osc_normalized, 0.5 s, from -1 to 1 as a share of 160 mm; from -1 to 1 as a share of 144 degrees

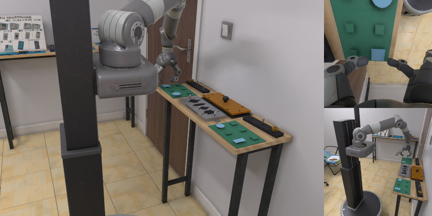R 428 570 884, 0 0 -100, -100 -8 0, 48, tips 0 -37 158, 30 125 157, 0 34 160, -30 125 157. Base. Camera -132 -935 1427, 31 86 -40, 95 -32 3

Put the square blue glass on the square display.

[-0.005, -0.003, -0.118, 0.001, -0.003, -0.003, 0.55, 0.000, 0.040, -0.013, 0.000, -0.035, 0.028, 0.000, -0.065, -0.024, 0.000, -0.030, 0.026, 0.000, 0.000, 0.000]
